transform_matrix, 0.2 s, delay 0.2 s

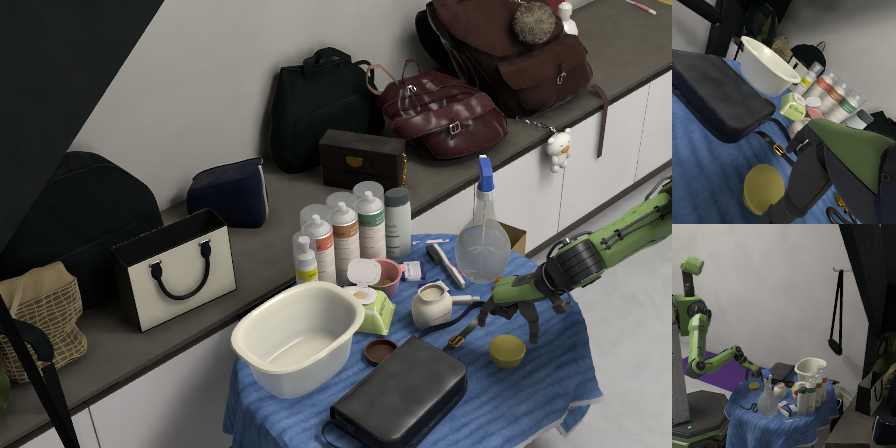R 329 -342 82, 3 -5 -100, 81 -59 6, 59, tips 15 -4 124, 15 97 125, 6 43 74, -10 40 66. Camera 804 958 1363, -10 -79 -60, -99 16 -5
matrix: 0.591 0.806 0.034 0.329 0.806 -0.590 -0.047 -0.342 -0.018 0.055 -0.998 0.082; gripper: 0.059; thumb: 0.015 -0.004 0.124; index: 0.015 0.097 0.125; middle: 0.006 0.043 0.074; ring: -0.010 0.040 0.066

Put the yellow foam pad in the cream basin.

matrix: 0.595 0.803 0.023 0.328 0.804 -0.594 -0.032 -0.341 -0.012 0.038 -0.999 0.069; gripper: 0.057; thumb: 0.015 -0.001 0.124; index: 0.015 0.094 0.125
